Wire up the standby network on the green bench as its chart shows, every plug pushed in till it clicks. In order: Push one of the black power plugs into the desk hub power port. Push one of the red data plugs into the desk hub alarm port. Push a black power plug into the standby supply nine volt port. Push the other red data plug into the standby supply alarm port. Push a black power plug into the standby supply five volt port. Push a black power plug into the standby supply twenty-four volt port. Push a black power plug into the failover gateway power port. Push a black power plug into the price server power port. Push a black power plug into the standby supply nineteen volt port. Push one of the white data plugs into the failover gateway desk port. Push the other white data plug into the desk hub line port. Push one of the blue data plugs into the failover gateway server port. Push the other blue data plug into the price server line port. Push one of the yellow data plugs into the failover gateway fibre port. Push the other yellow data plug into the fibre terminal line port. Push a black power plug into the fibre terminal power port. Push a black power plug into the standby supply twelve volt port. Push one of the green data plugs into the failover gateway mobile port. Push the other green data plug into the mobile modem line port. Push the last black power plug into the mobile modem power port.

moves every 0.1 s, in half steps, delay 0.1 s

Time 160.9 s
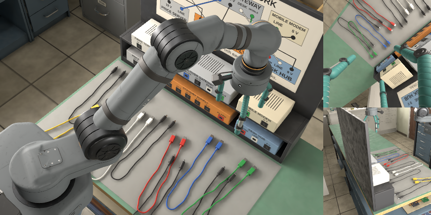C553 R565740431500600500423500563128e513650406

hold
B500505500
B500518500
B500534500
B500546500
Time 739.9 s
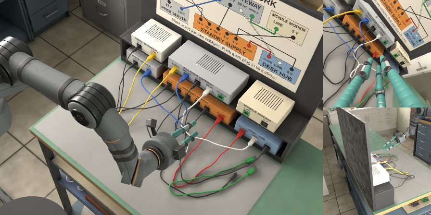C553 R539775435558537573523407529028e473697395

B499449500
B499457500
B500467500
B500477500
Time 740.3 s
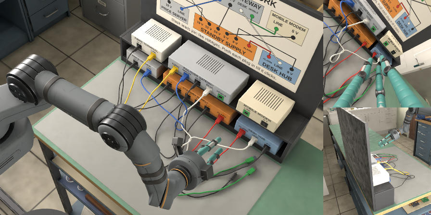C553 R555775421558536573523407529028e488697383

B500489500
hold
hold
R508512506500508500500 B500500500
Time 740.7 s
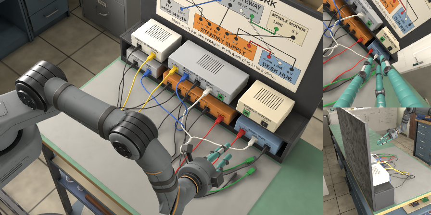C553 R558775419557536573522407529028e490697381

R521530508501518498500
R532546513501526498500
R535552514501530498500
R536554517501532498500
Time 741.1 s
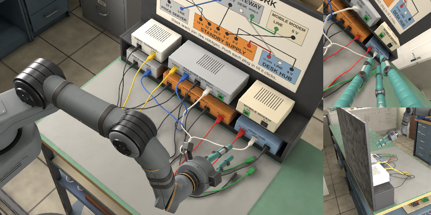C553 R562781421566535567525406525028e490701385

R536556513501534498500
R531560510500532500500
R524560509498528499500
R514554507498518499500
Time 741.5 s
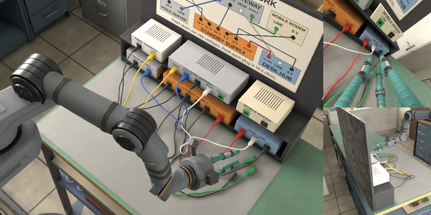C553 R570794424580534549529406517028e491716398

R505544503
R504526497
hold
R500502500
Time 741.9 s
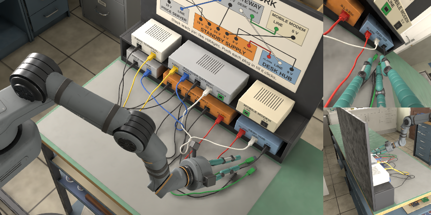C553 R572802424583534545530406516028e490722400

hold
hold
hold
hold
hold
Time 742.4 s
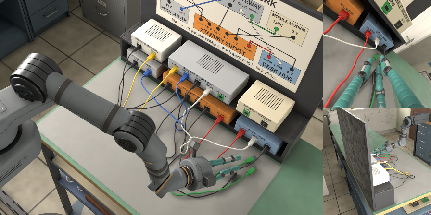C553 R572802425583534544530406516028e490722400

R506500505
R515500509500502500500
R519502511
R519500511500502500500
R517498510
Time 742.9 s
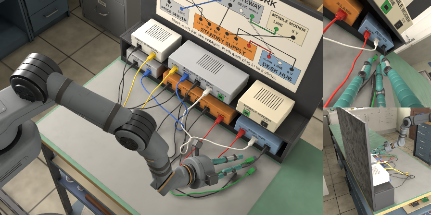C553 R574803426583534544530406516028e491722402

R516500512500502500500
R517502510
R519500511500502500500
R520500509
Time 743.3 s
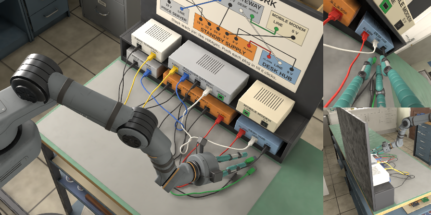C553 R578803429584534543530406516028e492723404

R517500510500502500500
R517500510500504500500
R516500512
R515504509
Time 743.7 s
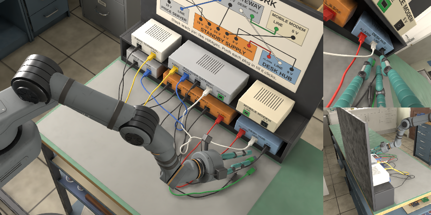C553 R582803431584534542530406515028e493725407

R514510502
R512516499
R508518497500502500500
R504520500
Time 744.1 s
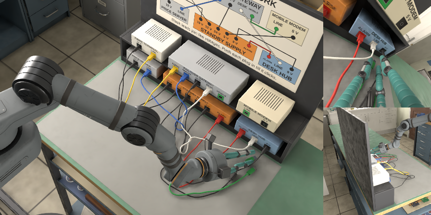C553 R585805432585534541530406515028e494729408

R503520499
R501518498
R501514498
R501512498499500502500
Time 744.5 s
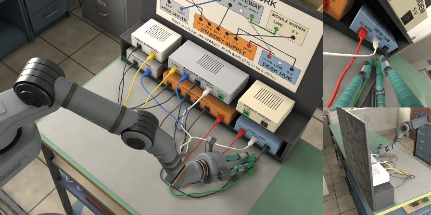C553 R586808432585533541530406514028e493733408

hold
R501514498498500504472
hold
hold
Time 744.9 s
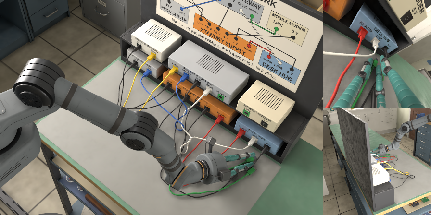C553 R586808432585533541530406514026e494733408

hold
hold
hold
hold
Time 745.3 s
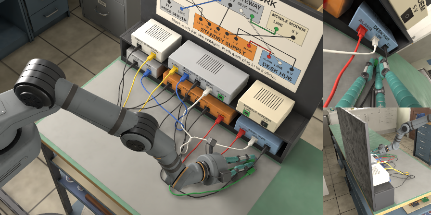C553 R586809431585533541530406514017e494733407

hold
hold
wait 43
R497506505
R497504505
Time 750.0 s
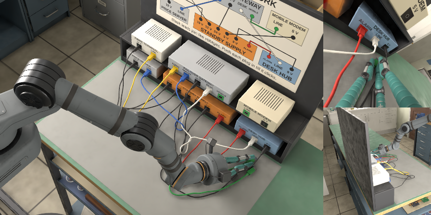C553 R586809431585533541530406514016e494733408

R496490505
R496466503
R498446499
R498446499
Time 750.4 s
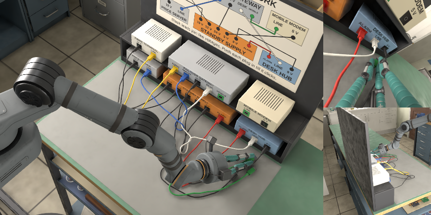C553 R586804431585535541531406515016e494725408

R498462499
R500482500
hold
hold
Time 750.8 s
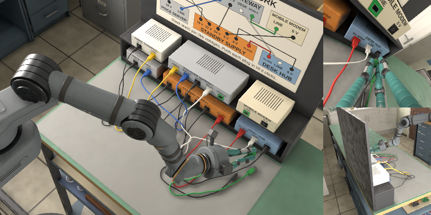C553 R586798431585535541531406515016e495720408

hold
hold
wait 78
R481488502500496500500
R460476505500490500500
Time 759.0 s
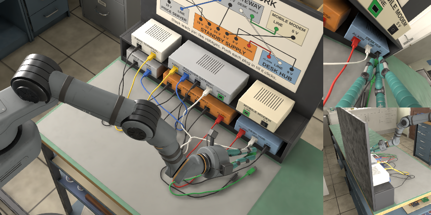C553 R585797431584534541531406515016e494719408

R440466514501484498500
R428460521501478498500
R427456532500476500500
R429456542502476501500
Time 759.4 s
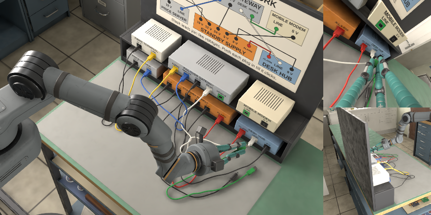C553 R572790435579534550529406519016e491708405

R432454552502476501500
R434454555503476499500
R439454560501476498500
R442456561500476500500
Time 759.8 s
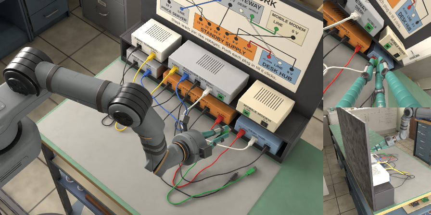C553 R558780445570534562526406523016e487697407

R457462568502476501500e500460520
R472470569502480501500e510472525
R495486557502488501500e511488529
R510500540e507504528
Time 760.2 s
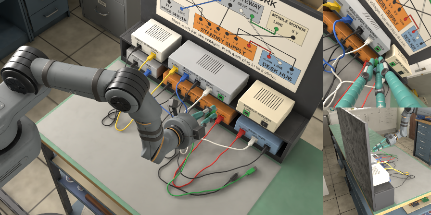C553 R550773459560535572522406526016e487691412

R511504523501498498500
hold
hold
hold
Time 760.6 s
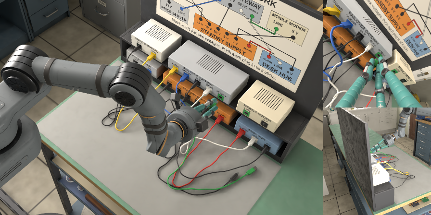C553 R552773463559534573521406526016e488692414

hold
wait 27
R501500503
R508498511
R516498518499500502500
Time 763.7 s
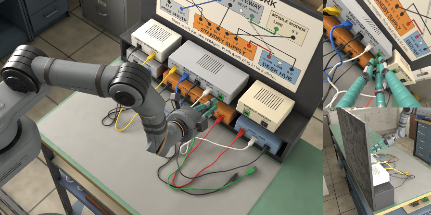C553 R552773464560534573521406526016e488692414

R516498518
R512500512
R507500510
R507500508
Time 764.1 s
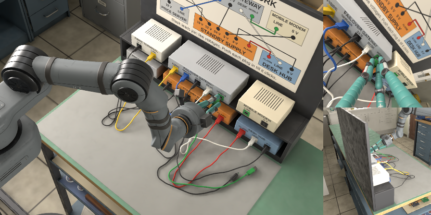C553 R555773467559535573522406527016e489692418

R508498511
R508500511
R511500514
R513500515
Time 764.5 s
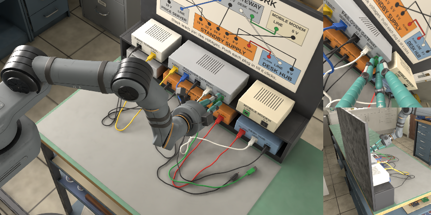C553 R556773468559535572522406527016e489692419

R513500515
R516500518
R517502521
R517502521
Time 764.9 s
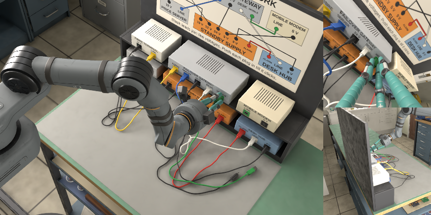C553 R557773470559535573523407527016e490692420

R514500518
hold
hold
hold
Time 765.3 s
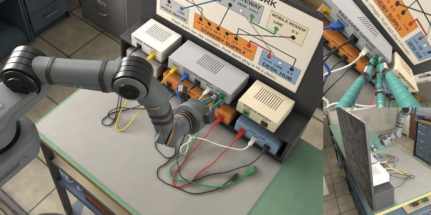C553 R557773470559536573523407527016e490692421

R508500511
R503500504
R500500500
R496500498
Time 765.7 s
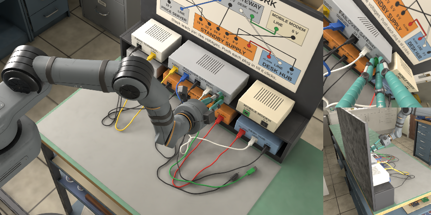C553 R557773470559535573522406527016e489693420

R497500496
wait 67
R497500496
hold
hold
hold
hold
hold
hold
hold
hold
hold
hold
hold
hold
hold
hold
hold
hold
hold
hold
hold
hold
hold
hold
hold
hold
hold
hold
hold
hold
hold
hold
hold
hold
hold
hold
hold
hold
hold
hold
hold
hold
hold
hold
hold
hold
hold
hold
hold
hold
hold
hold
hold
hold
hold
hold
hold
hold
hold
hold
hold
hold
R497500496500500500512
hold
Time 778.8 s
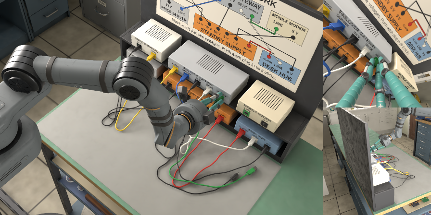C553 R557773470559534573522406526016e489693420

hold
hold
R500500500
R492494489
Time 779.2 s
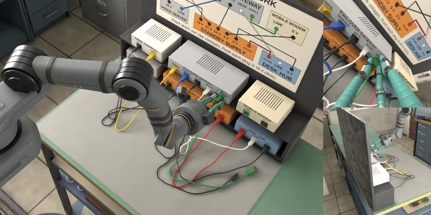C553 R557773469559534573522406526029e489693420

R477486474
R465476457
R458470447
R459472450
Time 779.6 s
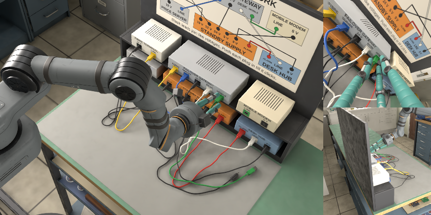C553 R551769463560535572522406527029e486687413

R467478462
R481486480
R493494492
hold
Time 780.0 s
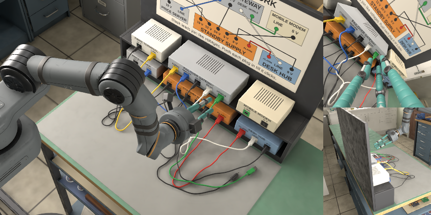C553 R546765456560534572522406527029e483683409

hold
hold
B500496500
B500486500
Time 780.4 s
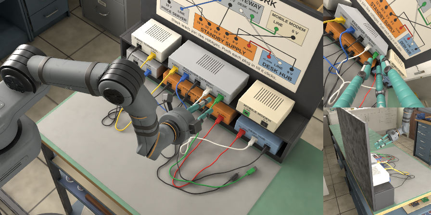C553 R546765456559534573522406526029e484683408

B500472500
B500460499
B500450499
B499442500
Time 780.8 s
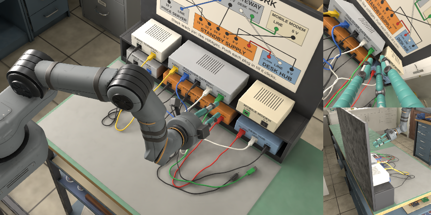C553 R556765447560534572522406526029e496683398

B499438500
B500437499
B500439499
B500445500
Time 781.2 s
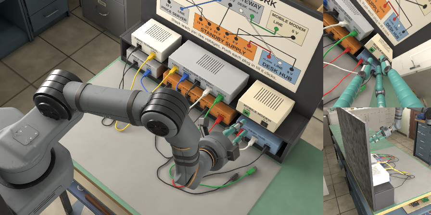C553 R574765432560534573522406526029e512683385

B500453500
B500464499
B500477499
B500490500
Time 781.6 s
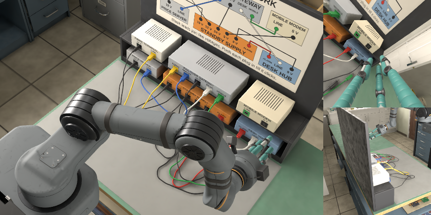C553 R592765417560534573522406526029e530683370

hold
hold
hold
hold
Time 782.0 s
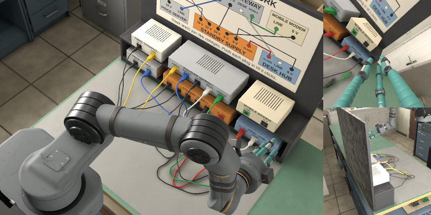C553 R592765417560534573522406526029e530683370

hold
hold
R499500502
hold
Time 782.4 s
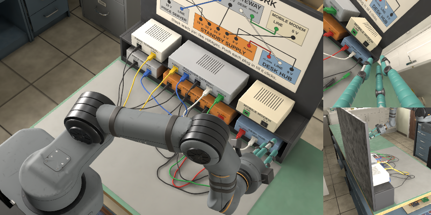C553 R592765417560534572522406526029e530683370

hold
R499516493500492500500
R498532486500482500500
R498548477500474500500
